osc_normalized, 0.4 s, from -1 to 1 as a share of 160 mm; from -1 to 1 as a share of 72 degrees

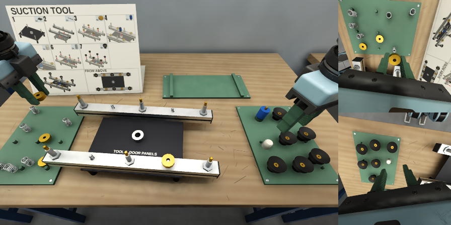R 396 -262 1017, 0 0 -100, -34 94 0, 43. L 507 350 989, 0 0 -100, 98 -17 0, 28. Base. Head 0 50. Camera 200 0 1282, 65 0 -76, 0 -100 0

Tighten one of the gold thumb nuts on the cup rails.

[-0.090, 0.458, -0.002, 0.000, -0.002, 0.218, 0.21, 0.037, -0.545, 0.045, -0.004, 0.002, 0.100, 1.00, 0.000, 0.000, 0.000, 0.000, 0.000]
